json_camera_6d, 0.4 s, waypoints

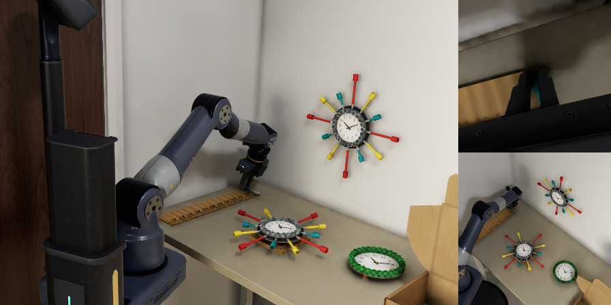R 55 121 2139, -29 80 53, 71 -19 67, 14. Camera 1607, 4 -95 -31
{"arm": {"position": [0.055, 0.121, 2.139], "rotation": [-0.638, -0.574, 0.513, 0.713, -0.190, 0.674], "gripper": 0.014}}

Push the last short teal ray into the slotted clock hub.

{"arm": {"position": [0.059, 0.092, 2.127], "rotation": [-0.632, -0.575, 0.519, 0.719, -0.186, 0.669], "gripper": 0.009}}
